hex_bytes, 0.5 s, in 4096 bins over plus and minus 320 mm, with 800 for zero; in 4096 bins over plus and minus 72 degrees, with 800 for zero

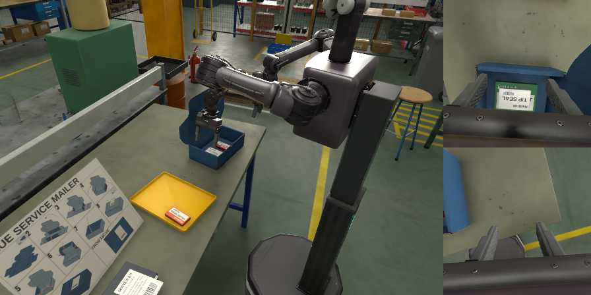R 208 745 1385, -19 97 12, 56 0 83, 56. L -50 756 1116, -13 97 -19, -83 0 55, 88. Base. Camera 1742, 2 58 82, 100 -3 0

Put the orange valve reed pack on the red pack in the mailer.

8017FB7FF8008008007E4B2C76C8D97F37FA82A3C3800800800
